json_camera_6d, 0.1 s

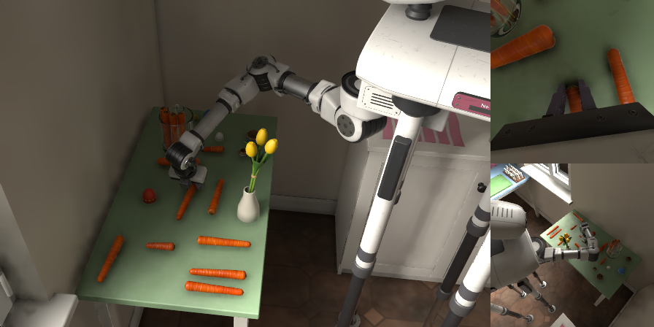R -169 69 1636, 8 41 91, 97 18 -17, 25. Base. Camera 1161, 3 -75 -67
{"arm": {"position": [-0.169, 0.069, 1.636], "rotation": [0.230, -0.897, 0.378, 0.970, 0.178, -0.168], "gripper": 0.025}, "base": [0.000, 0.000, 0.000]}

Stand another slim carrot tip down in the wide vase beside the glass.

{"arm": {"position": [-0.169, 0.067, 1.635], "rotation": [0.230, -0.896, 0.379, 0.970, 0.179, -0.166], "gripper": 0.023}, "base": [0.000, 0.000, 0.000]}
